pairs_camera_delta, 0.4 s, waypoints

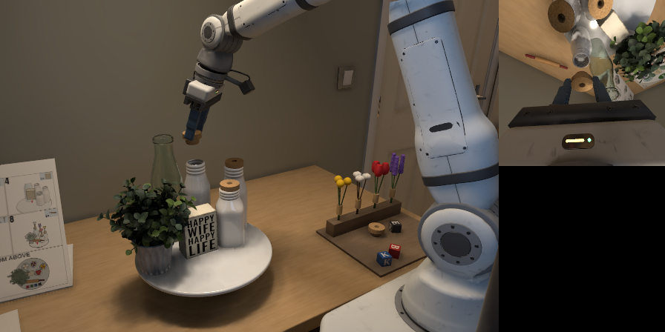R -126 -80 901, -32 85 43, -26 36 -90, 41. Base. Camera 591, 0 -93 -37

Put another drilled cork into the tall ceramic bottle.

position x=+5 y=+40 z=+15 grip=-6 | base forward=+0 left=+0 turn_left=+0.0
